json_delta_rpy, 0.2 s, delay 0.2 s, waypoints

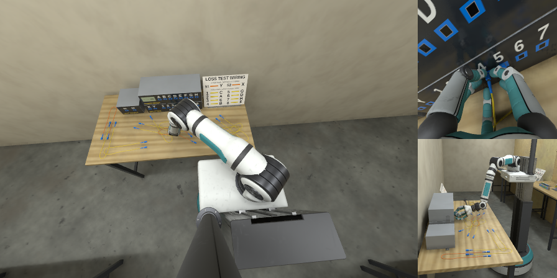R 687 373 54, 95 -2 -32, -32 -9 -94, 40, tips 0 -15 147, 17 -3 148, 20 28 147, -20 28 147, -19 -6 146. Base. Camera 1 186 950, 41 -3 -91, -8 -100 0

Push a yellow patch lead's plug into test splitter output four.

{"arm": {"position": {"x": -6.0, "y": -1.5, "z": -3.6}, "rotation": {"roll": 0.3, "pitch": 0.2, "yaw": -0.2}, "grip": 0.30, "thumb": {"thumb_x": 0.0, "thumb_y": -10.0, "thumb_z": -1.0}, "index": {"index_x": -0.1, "index_y": 0.0, "index_z": -0.1}, "middle": {"middle_x": -0.2, "middle_y": -0.2, "middle_z": -0.5}, "ring": {"ring_x": -0.2, "ring_y": 0.5, "ring_z": -0.3}, "little": {"little_x": 0.2, "little_y": -0.1, "little_z": 0.0}}, "base": {"forward": 0.2, "left": 0.4, "turn_left": 0.0}}
